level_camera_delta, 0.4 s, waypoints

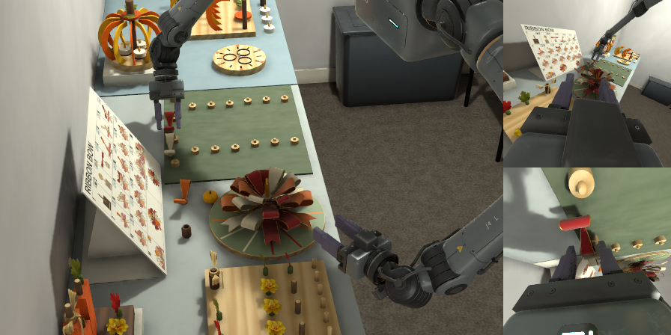R -251 1213 1815, 4 80 -60, 100 0 7, 42. L 137 1034 1169, -62 1 78, 78 1 62, 49. Base. Camera 1255, -1 60 80, 100 2 0

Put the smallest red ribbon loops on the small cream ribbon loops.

R500500500500500500493 L500500500500500500500
